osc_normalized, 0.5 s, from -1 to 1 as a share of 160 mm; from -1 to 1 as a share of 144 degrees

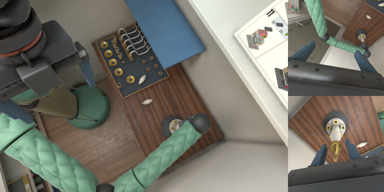R 859 -379 328, 0 0 -100, -100 4 0, 52. L 464 -316 933, -6 -28 -96, 83 51 -20, 110. Base. Camera 601 -400 1215, 5 24 -97, 99 -11 2

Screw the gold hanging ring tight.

[-0.001, 0.003, 0.000, -0.001, -0.003, 0.040, 0.69, 0.000, 0.000, 0.000, 0.000, 0.000, 0.000, -1.00, 0.000, 0.000, 0.000]
